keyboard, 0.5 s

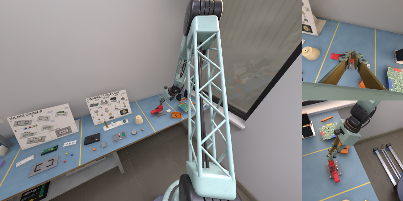R 119 675 908, -30 81 50, 86 0 52, 11. Camera 866, 0 59 81, 100 0 0

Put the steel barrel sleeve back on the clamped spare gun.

> z26
